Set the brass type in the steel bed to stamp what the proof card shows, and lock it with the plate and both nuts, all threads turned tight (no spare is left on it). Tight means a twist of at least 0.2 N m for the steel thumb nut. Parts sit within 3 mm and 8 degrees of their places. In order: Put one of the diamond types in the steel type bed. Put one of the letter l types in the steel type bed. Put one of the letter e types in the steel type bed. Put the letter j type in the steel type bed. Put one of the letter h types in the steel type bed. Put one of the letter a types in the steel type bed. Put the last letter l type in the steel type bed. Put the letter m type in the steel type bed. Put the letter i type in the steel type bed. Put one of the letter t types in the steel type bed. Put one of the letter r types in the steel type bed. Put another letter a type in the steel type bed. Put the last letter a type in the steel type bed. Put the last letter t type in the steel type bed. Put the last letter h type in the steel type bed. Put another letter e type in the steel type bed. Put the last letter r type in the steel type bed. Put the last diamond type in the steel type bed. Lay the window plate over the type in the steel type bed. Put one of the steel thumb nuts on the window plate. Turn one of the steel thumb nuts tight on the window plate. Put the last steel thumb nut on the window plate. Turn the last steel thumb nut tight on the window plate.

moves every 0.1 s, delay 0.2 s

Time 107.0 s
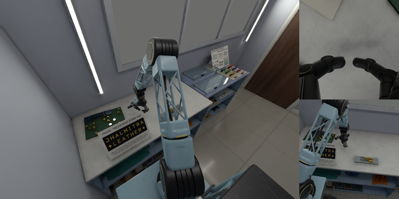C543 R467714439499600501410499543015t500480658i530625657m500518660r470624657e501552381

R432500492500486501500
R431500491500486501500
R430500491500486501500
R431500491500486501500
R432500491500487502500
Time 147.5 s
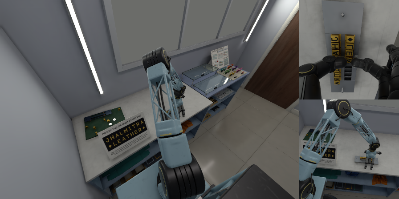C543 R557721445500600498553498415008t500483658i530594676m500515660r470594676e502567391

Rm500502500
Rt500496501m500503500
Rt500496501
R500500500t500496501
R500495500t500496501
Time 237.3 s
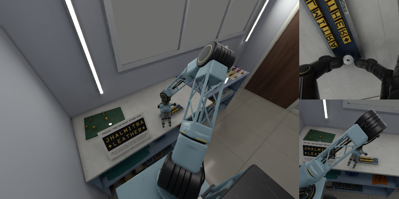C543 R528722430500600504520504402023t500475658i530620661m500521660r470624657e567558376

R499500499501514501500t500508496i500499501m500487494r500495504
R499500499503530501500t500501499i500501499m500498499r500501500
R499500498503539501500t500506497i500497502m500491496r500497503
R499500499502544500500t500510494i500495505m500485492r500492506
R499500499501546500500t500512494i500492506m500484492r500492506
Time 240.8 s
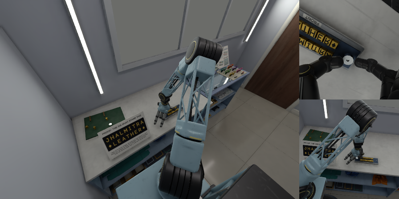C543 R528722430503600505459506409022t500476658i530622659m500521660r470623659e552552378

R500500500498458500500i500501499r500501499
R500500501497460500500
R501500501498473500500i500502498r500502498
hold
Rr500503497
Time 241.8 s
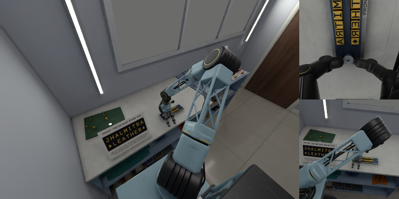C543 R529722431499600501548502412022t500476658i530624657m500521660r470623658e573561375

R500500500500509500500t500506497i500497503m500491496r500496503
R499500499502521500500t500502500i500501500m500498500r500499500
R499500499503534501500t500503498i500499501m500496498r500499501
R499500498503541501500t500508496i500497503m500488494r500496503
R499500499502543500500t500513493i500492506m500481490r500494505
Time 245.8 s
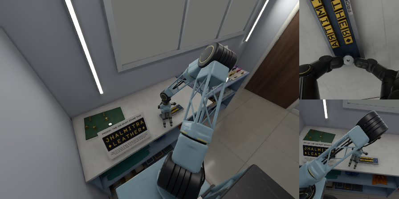C543 R528722430500600503528503404022t500476658i530624658m500521660r470622659e568559376

R499500499502523501500t500503500i500503497m500498501r500501499e489492500
R499500498503535501500t500504498i500503497m500494498r500499501
R499500498503540501500t500509495i500499501m500487493r500496504
R499500499502542500500t500512493i500495504m500483490r500492506
R498500499500544500500t500511494i500493506m500485492r500492506
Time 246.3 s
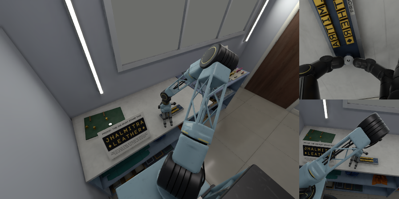C543 R528722431499600504516504401018t500477658i530621660m500518659r470623658e567558375

R499500499500547500500t500511495i500492506m500486493r500492506
R499501499500549500500t500510495i500493505m500488494r500492505
R499501499499552500500t500508496i500495503m500489495r500492505
R499501499499554500500m500490495r500492505
R499501499499556500500t500507496i500501499m500491496r500492505
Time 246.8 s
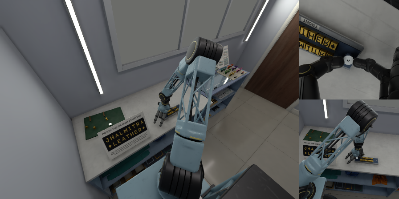C543 R528722431504600505429506429017t500477658i530608670m500518659r470610668e546551378

R499501499499556500500t500507497m500492497r500492505
R500501499500556500500t500506497m500493497r500491504
R500501499500556501500r500493503
R500501498501556502500r500495502
R501501498502556504500m500493497
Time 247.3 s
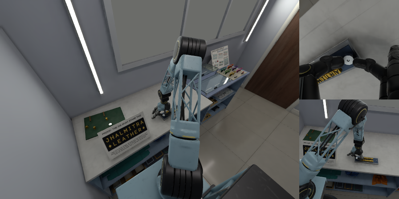C543 R528722431506600499401506515017t500477658i530603673m500518660r470600674e534550380

R500501498503556504500
R500501497504556503500
R500501498503541502500t500502499i500503498m500496498
R499501498501514501500t500499501i500501500m500499500
R499501498499485499500t500499500m500500499
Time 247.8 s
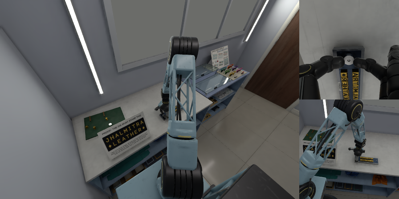C543 R528722431500600501464499593017t500478658i530603673m500519660r470595676e527549380

R499501499497461498500t500498500
R498501499496447497500t500498500m500501500
R499501500496443496500t500498500m500501500r500502499
R499500500497444496500i500501499r500504498
R499500499499445497500m500501500
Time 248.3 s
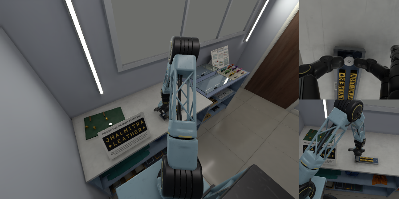C543 R528722431501600499436501576020t500477658i530603673m500520660r470595676e530550380

R500500499500445499500i500509494r500511494
R500500499500444500500i500513491r500515492
R500499500500445500500i500513491r500514492
R501500500500445500500r500510494
R501500499500446500500i500505496r500508494
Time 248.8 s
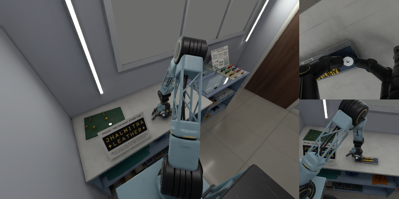C543 R528722431506600501402506481022t500476658i530610668m500521660r470606670e538551380

R501500499501448500500t500501500i500504497r500507495
R501500500501451501500i500504496r500507494
R501500500500453501500i500504496r500505496
R501500500499455500500i500503497
R501500500498457500500i500503497r500502498
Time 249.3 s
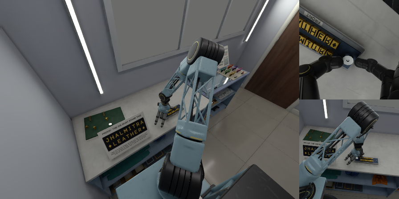C543 R529722430502600506471506405022t500476658i530620661m500521660r470621660e559554377

R500500501497459500500r500501499
R501500501497464499500
R500500501498478499500i500507494
Rr500501499
hold
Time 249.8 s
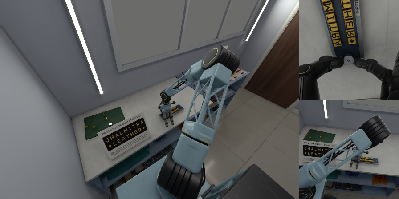C543 R528722431500600502540502408022t500476658i530617663m500521660r470624658e572561375

hold
R500499499501505501500t500502500m500498500
R500499499501512501500t500502499m500497499
R500500499502523501500t500507497i500498502m500489495r500495504
R499501499503534501500t500500499i500500499m500498500r500501500
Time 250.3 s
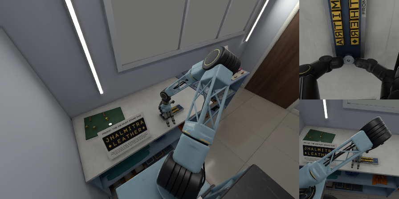C543 R529722430499600501543502410021t500476658i530624657m500521660r470624657e573561375

R499500499503540500500t500505498i500499501m500494498r500498502
R499500499502543500500t500510495i500496503m500487494r500494505
R499500499500545500500t500513493i500493505m500484491
R499500499500547500500t500511494i500491507m500485492r500492506
R499500499500549500500i500492506m500486493r500492506
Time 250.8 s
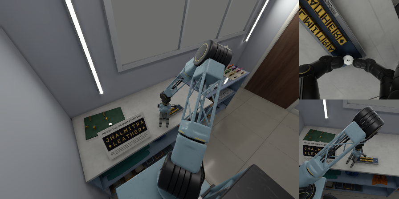C543 R528722431501600506474506404017t500477658i530620661m500518659r470620661e556553377

R500501499499552500500t500510495i500492505m500487494r500492505
R500501499499554500500t500509496i500492505m500489495r500492505
R500501499499555500500t500508496i500492505m500490495r500492505
R500501499499556500500i500492505m500491496r500492505
R500501498500556500500t500507497i500492504m500493497r500492505
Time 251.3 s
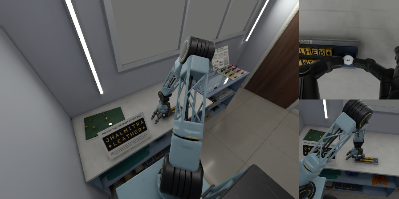C543 R528722431505600503410506457017t500477658i530608669m500518659r470609669e541551379

R500501498500555501500t500506497r500492504
R500501498501555503500i500496502m500493497
R501501497502556504500i500496502
R500501497503556504500m500494497r500497501
R500502497504555503500m500493497
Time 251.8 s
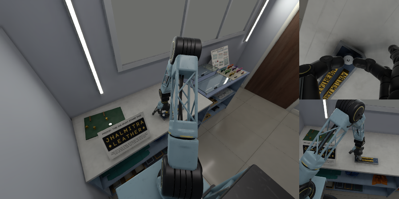C543 R528722432503600498418504556017t500477658i530598675m500518660r470597675e531550381

R499501497503538502500t500502499i500500499m500496498r500499500
R499501498501511500500t500499501i500502499m500499500r500502499
R499501499498482499500m500500499
R499501499496458498500t500498501
R499501499496446497500t500498500m500501500
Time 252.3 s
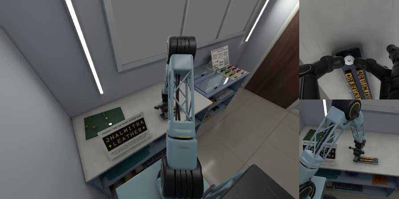C543 R529722431500600503474497597018t500478658i530596675m500520660r470596676e526549380

R499501499496444496500t500498500m500501500
R499500500497444497500
R499500500499444498500
R500500499500445499500i500508496r500508496
R500500499500445499500i500515491r500516491
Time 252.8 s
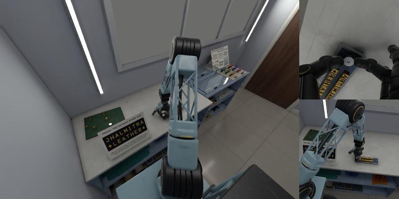C543 R529722431505600498405505531021t500476658i530597675m500521660r470597675e534551380

R500499500501445500500i500516490r500520488
R501500499501445500500i500514490r500514491
R501500499500446500500i500511492r500510493
R500500500500448500500i500509493r500507494
R501500500500451500500i500506495
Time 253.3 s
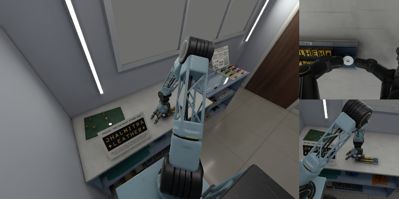C543 R528722430505600504419506442022t500476658i530614666m500521660r470616664e544551379

R501500500500454501500i500504497r500504497e540511494
R501499500499456501500
R502500500498457500500i500501499
R501500501497458499500r500501499
R500500501497466499500t500503499i500501499m500498500
